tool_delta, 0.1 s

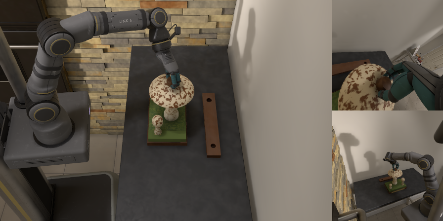R 18 893 830, 1 100 0, 39 -1 -92, 31, tips 10 17 104, 20 61 105, 5 61 105. Base. Camera 1134, 0 79 62, 100 0 0

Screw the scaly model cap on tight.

R501500493500500501503t501498500i500502500m500502500 B500500500
